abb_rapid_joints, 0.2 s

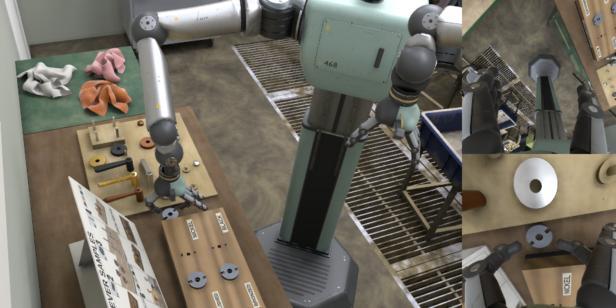R joints 82 66 -119 101 -55 -10 0, 427 -412 29, 1 -1 -100, -54 84 -1, 54, tips 0 -36 133, 23 101 131, 0 35 134, -23 102 129. L joints 129 33 -96 125 -84 35 -88, 394 116 428, 0 0 -100, 0 -100 0, 126, tips 0 76 145, 23 -74 147, 0 -74 147, -23 -74 147. Torso joints 878. Base. Camera 1307 -10 1160, -71 -18 -68, -31 95 6
T_ROB_R: MoveAbsJ [82.2,65.8,-119.0,100.7,-54.6,-10.1,-0.1], vmax, fine, tool0;
T_ROB_R: g_MoveTo 53.5;
T_ROB_R: Set_thumb [0.0,-36.5,133.4];
T_ROB_R: Set_index [23.0,100.7,131.0];
T_ROB_R: Set_middle [0.0,34.8,134.5];
T_ROB_R: Set_ring [-23.0,102.4,129.4];
T_ROB_L: MoveAbsJ [128.8,33.1,-96.1,125.1,-83.6,35.2,-87.7], vmax, fine, tool0;
T_ROB_L: g_MoveTo 126.1;
T_ROB_L: Set_thumb [0.0,75.7,144.9];
T_ROB_L: Set_index [23.0,-74.1,146.5];
T_ROB_L: Set_middle [0.0,-74.1,146.5];
T_ROB_L: Set_ring [-23.0,-74.1,146.5];
Set_torso [877.6];
Set_base [0.0,0.0,0.0];

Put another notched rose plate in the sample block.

T_ROB_R: MoveAbsJ [83.0,64.9,-121.4,100.2,-52.9,-9.8,-1.3], vmax, fine, tool0;
T_ROB_R: g_MoveTo 53.9;
T_ROB_R: Set_thumb [0.0,-36.6,133.3];
T_ROB_R: Set_index [23.0,102.8,129.4];
T_ROB_R: Set_middle [0.0,35.3,134.6];
T_ROB_R: Set_ring [-23.0,102.8,129.2];
T_ROB_L: MoveAbsJ [128.8,33.1,-96.1,125.0,-83.6,35.2,-87.8], vmax, fine, tool0;
Set_base [-0.1,0.0,0.0];
